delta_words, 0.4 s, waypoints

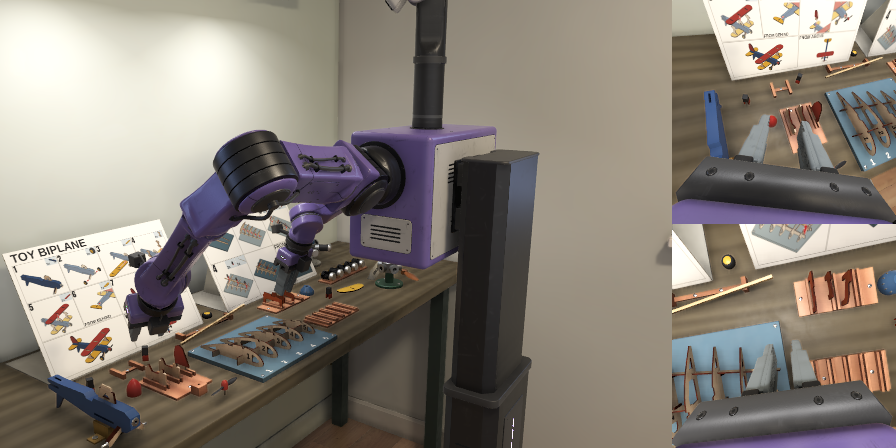R -134 528 1544, -30 93 21, 56 -1 83, 23. L -365 471 1115, -36 71 61, 86 0 51, 40. Base. Camera 628, 0 22 97, 100 -1 0

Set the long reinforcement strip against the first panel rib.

R left 48 down 5 away 107 tipnear 11 tipright 17 L right 0
